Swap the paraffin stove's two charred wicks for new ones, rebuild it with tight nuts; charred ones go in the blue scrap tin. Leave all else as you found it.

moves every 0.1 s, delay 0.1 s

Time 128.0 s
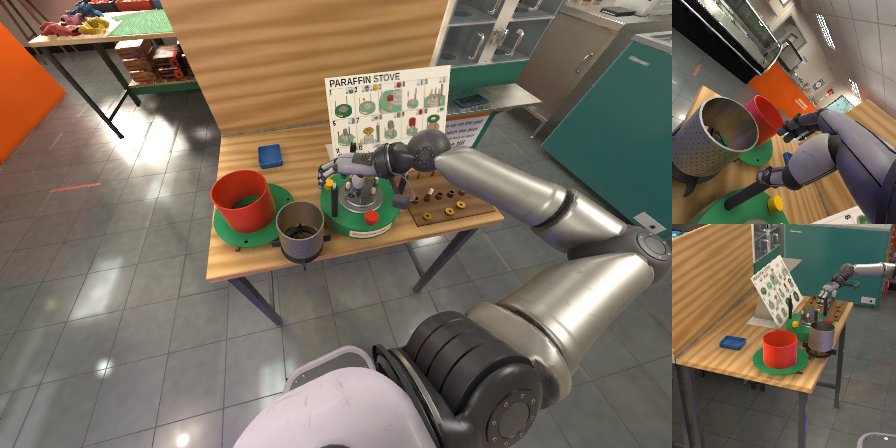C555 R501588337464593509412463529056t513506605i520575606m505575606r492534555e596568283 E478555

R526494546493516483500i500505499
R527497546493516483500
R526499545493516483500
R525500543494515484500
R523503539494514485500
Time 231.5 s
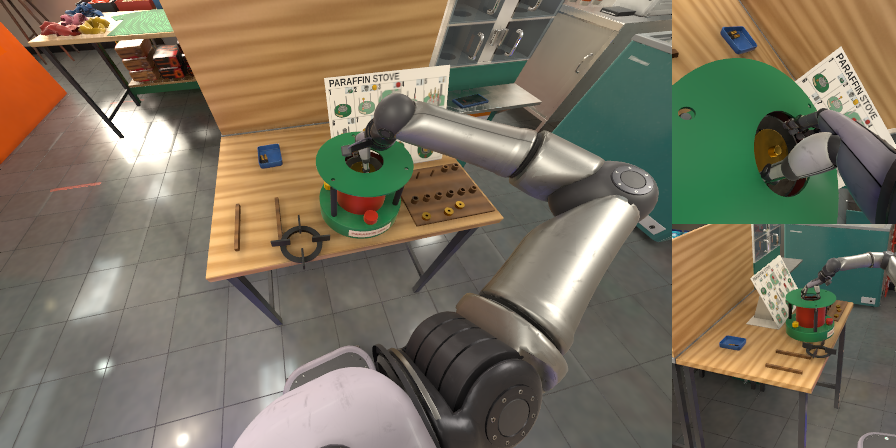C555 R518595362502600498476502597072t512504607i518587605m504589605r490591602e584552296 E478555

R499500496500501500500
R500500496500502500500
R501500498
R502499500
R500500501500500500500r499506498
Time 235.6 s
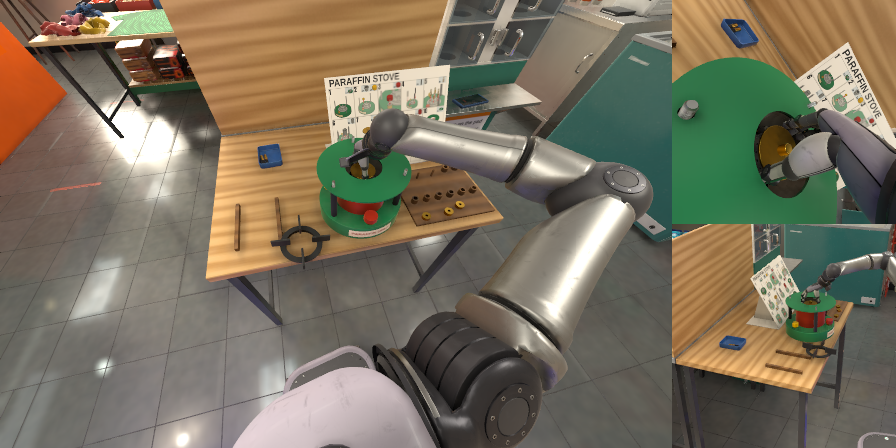C555 R518600362505600501477500597073t512502606i518587605m504589606r490590602e584553297 E478555

R499495500t501493497m500493499r500490500
R498492501t500496498i500497500m500492499r500494500
R498491501t500501499i500505498r500494500
R498490501t500500499i500506498m500499500r500496500
R499490501t501516501i500492501m500492500r500495500
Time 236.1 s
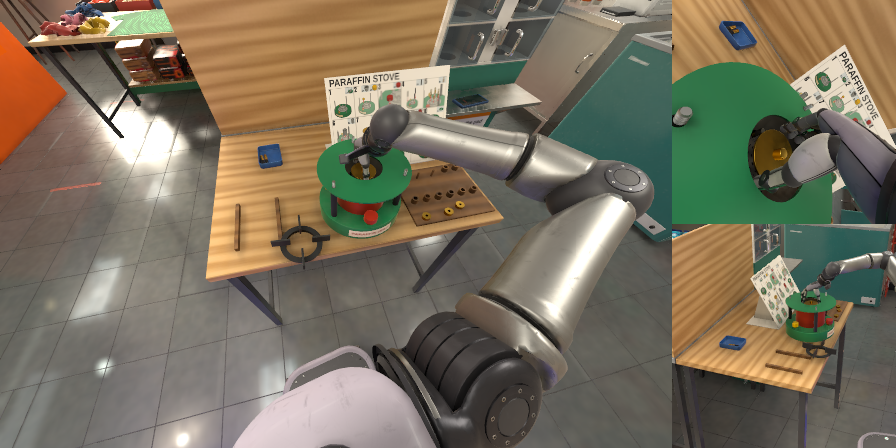C555 R517598363505600501477500597067t513502605i518581607m503580605r490581602e584552297 E478555

R499484502t502540494i499476500m500484499
R499478501t504554483i499467496m500480497
R499477500t505543477i500470490
R499479499t498466503i501518498m500510501r500499500
R499486499t497454510i501524501m500516503
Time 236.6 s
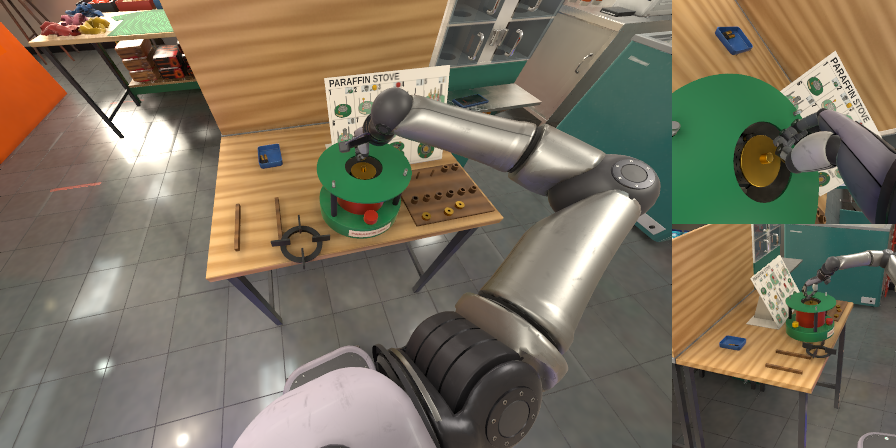C555 R517591364505600501477500597000t515549594i517553604m503560602r490577602e583550297 E478555

Rt498458508
hold
Rt500494499
Rr500501500
hold
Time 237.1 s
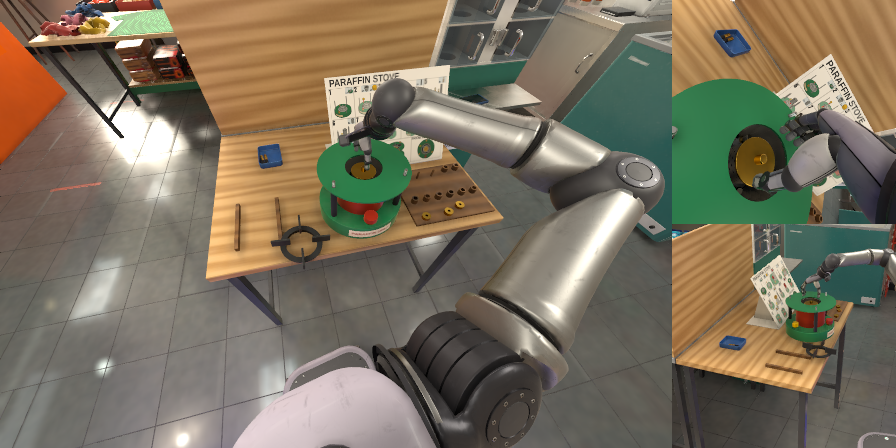C555 R517589364505600501477500597061t513503605i518576606m503576605r490576602e582549297 E478555

hold
hold
hold
R498500499
hold
hold
R499499499
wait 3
Rt500497500i500504500m500502500r500494500
Rt500492500i501508500m501507500r500477494
Rt500489499i502511499m501511500r501461475
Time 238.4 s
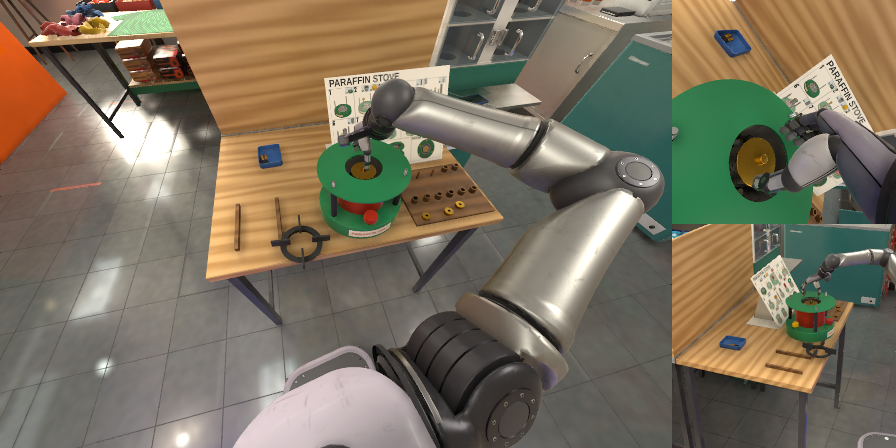C555 R517589364505600501477500597063t513502604i518578606m503577605r490576602e582549297 E478555

Rt500491499m502511500r502466461
Ri501504499r502482463
hold
Rt500499500
Rr500500497
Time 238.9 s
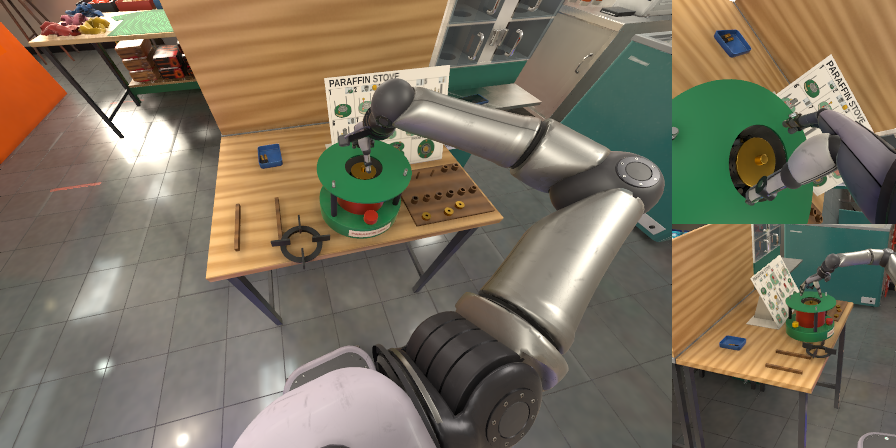C555 R517589364505600501477500597081t512490603i520589604m505589606r492534558e582549297 E478555

R506498499500499500500t500508501i500492501m500492500
R519497497500498500500t500513501i500488501m500488500
R536494495500496500500t500512501i500487500m500489500
R552493494499495501500i500489500m500489500
R563492493499494501500t500504499i500488500m500488500
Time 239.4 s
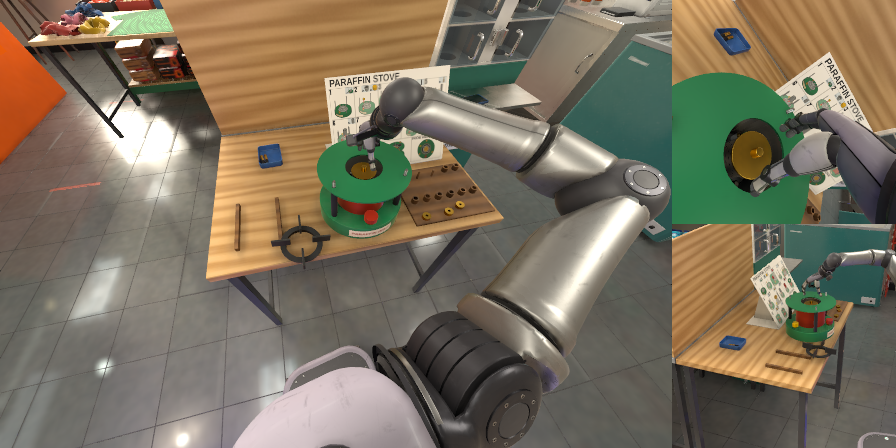C555 R520588363505600501476500597069t512498604i520579606m505580606r492534555e586551294 E478555

R568493492499494501500t500504498i500495500m500489499
R569500491500493501500t500508500i500495500m500495500
R567510492500493501500t500503500i500497500m500497500
R564523492500494501500t501521497i499487498m500489497r500500498
R559534493499495500500t500503500i500499500m500498500r500499500
